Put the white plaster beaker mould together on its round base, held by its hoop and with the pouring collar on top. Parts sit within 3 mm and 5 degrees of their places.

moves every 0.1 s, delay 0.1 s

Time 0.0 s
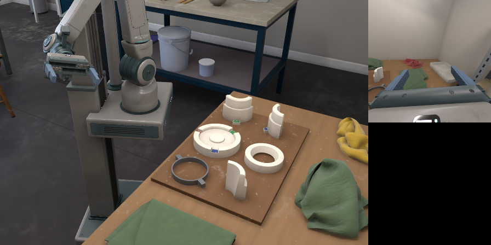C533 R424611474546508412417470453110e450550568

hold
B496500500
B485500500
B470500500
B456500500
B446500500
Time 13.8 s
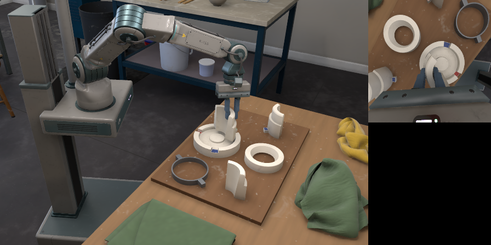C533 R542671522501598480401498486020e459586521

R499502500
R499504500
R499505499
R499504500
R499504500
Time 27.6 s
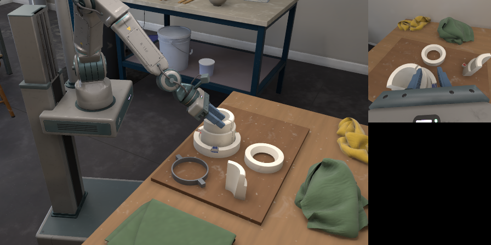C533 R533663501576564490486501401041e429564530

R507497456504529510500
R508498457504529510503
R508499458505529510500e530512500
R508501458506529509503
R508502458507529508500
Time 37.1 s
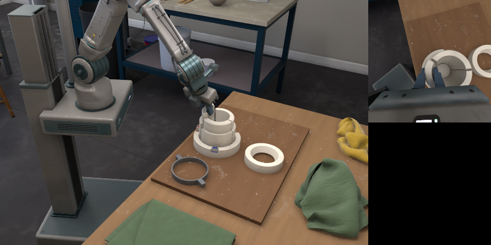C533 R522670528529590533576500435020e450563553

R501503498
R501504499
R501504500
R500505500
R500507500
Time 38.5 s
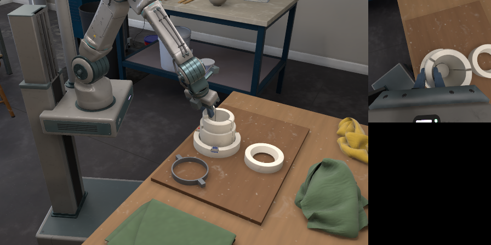C533 R522671527529590533576500435019e451564552

R499496500500499500500
hold
R499499500
R500501500
R500503500
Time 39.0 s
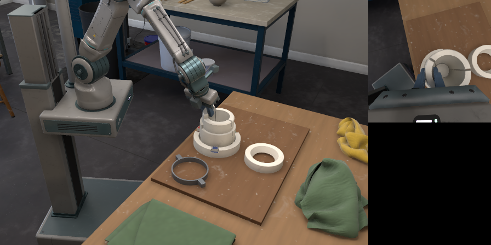C533 R522670528529590534577500436019e451563552

R500505500
R500505500
R500507499
R500500500
hold
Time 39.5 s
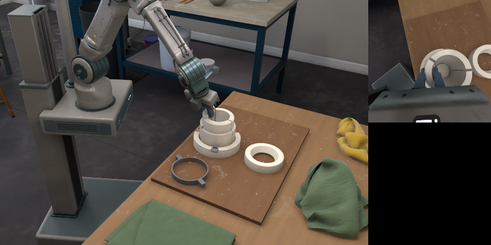C533 R522671527528590534577500436019e452564551

hold
hold
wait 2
R500499500
R500498499
R500497499
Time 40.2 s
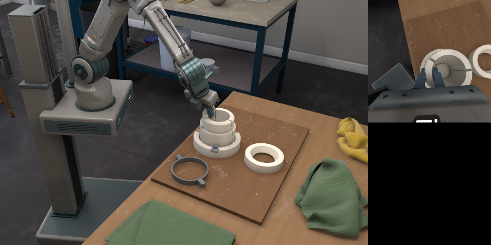C533 R522671528528590534577500436019e452564551

R499496500500500499500
hold
R500499501500500499500
R500501500
R500503500
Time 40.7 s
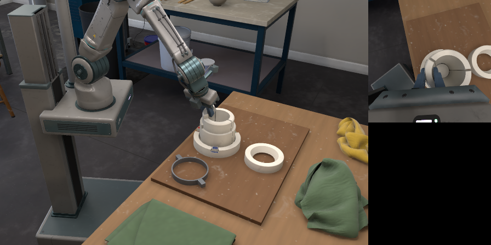C533 R522671528530589534577499436019e451563552

R500504499
R501505499
R500505500
R500505500
R500504500
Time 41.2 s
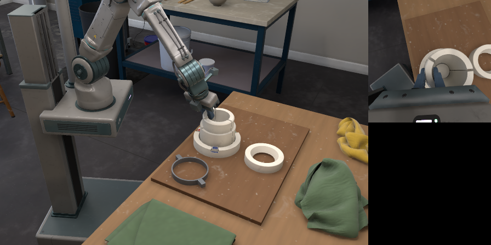C533 R522673527530589534577499436019e452564551

R500502500
hold
hold
R500499500500500500500
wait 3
R500500500500500500515
hold
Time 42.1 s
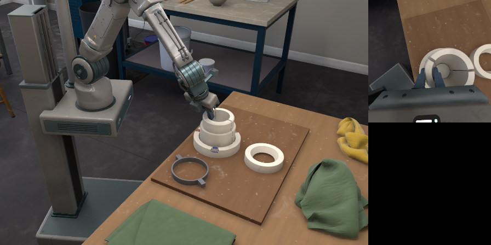C533 R523674527530590533577499436019e452565551

hold
hold
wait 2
R499493499501500500500
R497486498501499500500
R493481497501494499500
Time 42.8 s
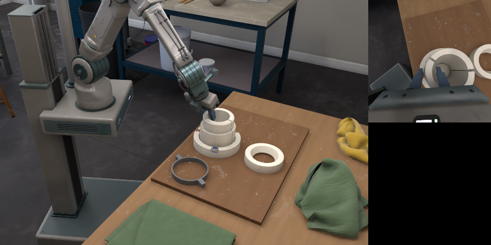C533 R522673527530589534577499436034e452564551

R489480498501487499500
R487484499501480499500
R485490501502475499500
R485493501503472499500
R484494501503472499500
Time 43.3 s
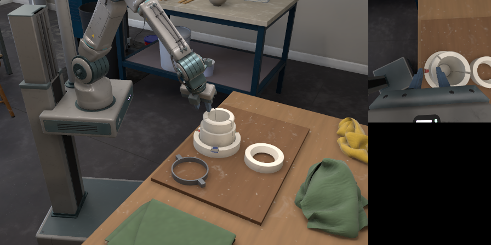C533 R517664527520588543591499459034e449563549

R483495500503472499500
R483496501503472500503
R483496500503472501500
R483496500502472501500
R483496499502473501500
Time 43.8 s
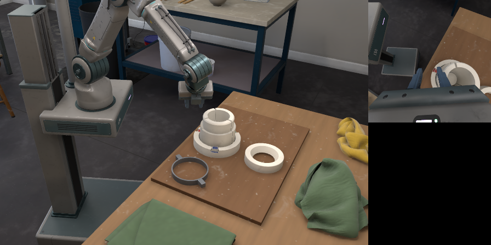C533 R508662527496586552599499510037e452566545

R482496499503473501500
R482497498503472501500
R483497498502472501500
R483498498502472502500
R483498497502473502500
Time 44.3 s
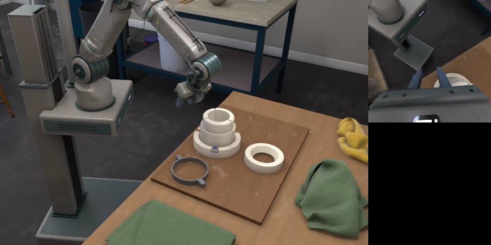C533 R498660526468583546581499558037e454568544

R483499496502473502500
R483499495501472502503
R483501494501472502500
R485502493501472502500
R486504491500472503500
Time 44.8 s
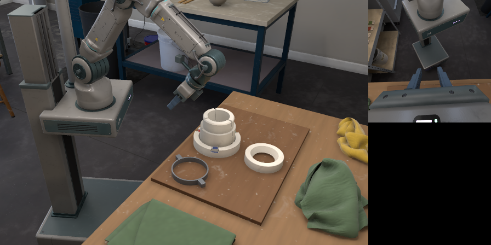C533 R489659524446580526542499591040e455567547

R488506490500473503500
R490508489500473503500
R492509488500472502500
R495510489499472502500
R496510488499472502500
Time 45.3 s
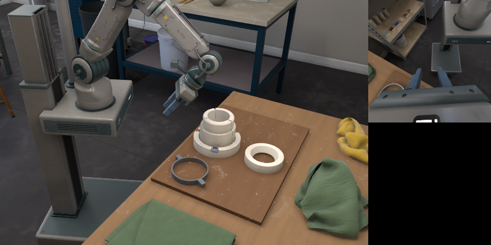C533 R483663519437577495491499600040e454566550

R498511487499472502500
R500511488499473502503
R501511488498473502500
R502511488498472502504
R503511488498472502500
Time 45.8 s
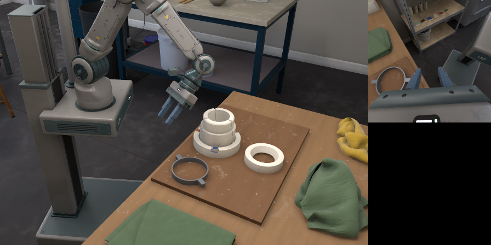C533 R482669512445574463443499582043e454564554

R505511489498472501500
R505511489497472501500
R506511489497473501500e495497502
R507511490497473501500e495497500
R507511490498472500500
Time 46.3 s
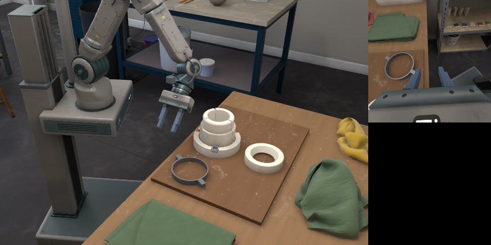C533 R485675506469571436410500543046e452563556

R508511491498472500500
R508511491497472500500
R509511492497472500500
R509510493497472499500
R510510493497472499500
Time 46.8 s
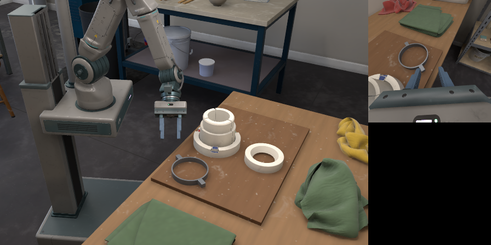C533 R489681501505567426400500493046e450562556

R510510495498474499500
R508508497498479499500
R506506498499484499500
R504503499499491499500
R502501500499496499500
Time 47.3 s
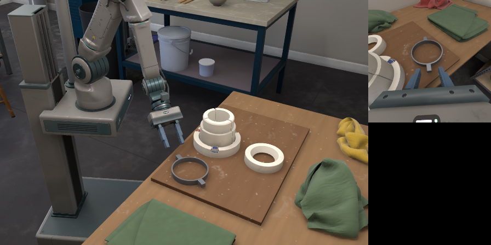C533 R493686499535565432411500454046e449563549

hold
hold
R500499499
hold
R500500499
R501504498
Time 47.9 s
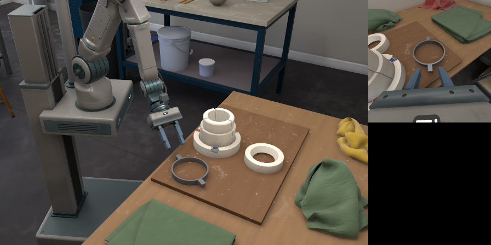C533 R493686499538564433413500450046e449564548

R503508495501499501500
R505514491
R506518489
R505517490
R504512493500500500490
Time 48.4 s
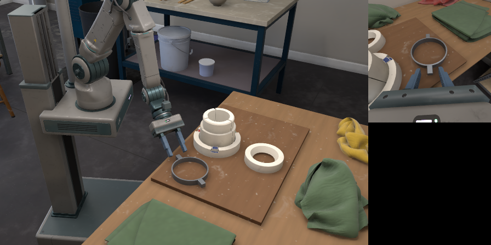C533 R495693495538565434414500450046e453568543

R502507497
R501503498
hold
R500500500
R500500501500500500465
